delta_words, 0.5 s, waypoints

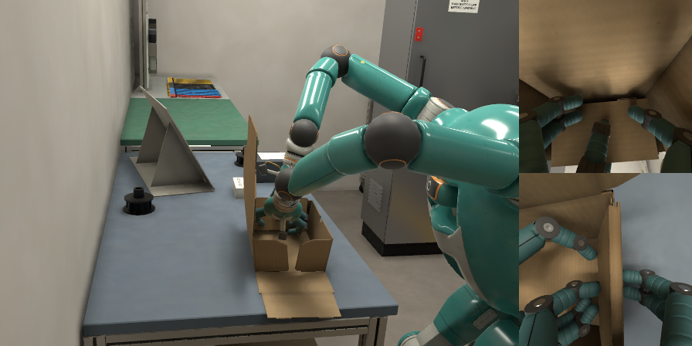R 67 532 1249, -26 94 -22, -13 19 97, 25, tips 0 -14 126, 12 27 133, -12 28 133. L 69 538 1226, -8 72 69, -99 -10 0, 60, tips 0 39 137, 12 -37 138, -12 -39 138. Base. Camera 566, 1 31 95, 100 -5 0

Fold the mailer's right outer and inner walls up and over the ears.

R right 1 up 6 near 12 tipnear 1 ccw 1 close 11t500503498i500485492m500484492 L up 9 away 21 tipaway 0 open 3t500502501i500500500m500497502 B500500500
